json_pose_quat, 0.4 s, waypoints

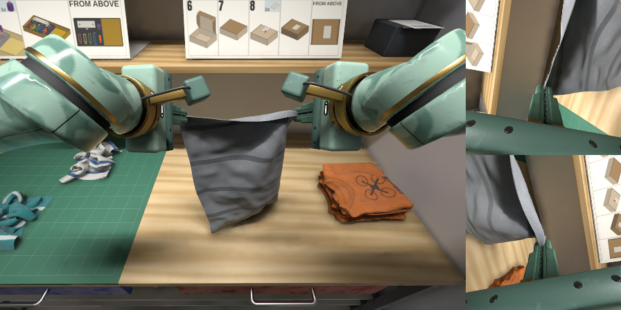R 471 -127 1173, 80 18 -58, 59 -1 81, 3. L 472 99 1169, 80 -17 -58, -59 1 -81, 2. Base. Head 0 43. Camera 153 0 1368, 73 0 -68, 0 -100 0
{"right": {"position": [0.471, -0.127, 1.173], "rotation": [0.264, 0.601, 0.653, 0.377], "gripper": 0.003}, "left": {"position": [0.472, 0.099, 1.169], "rotation": [0.267, -0.596, 0.659, -0.373], "gripper": 0.002}, "base": [0.000, 0.000, 0.000], "head": [0.001, 0.750]}

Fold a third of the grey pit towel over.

{"right": {"position": [0.529, -0.116, 1.172], "rotation": [0.267, 0.600, 0.652, 0.379]}, "left": {"position": [0.527, 0.111, 1.169], "rotation": [0.267, -0.596, 0.658, -0.375], "gripper": 0.003}, "head": [0.002, 0.751]}
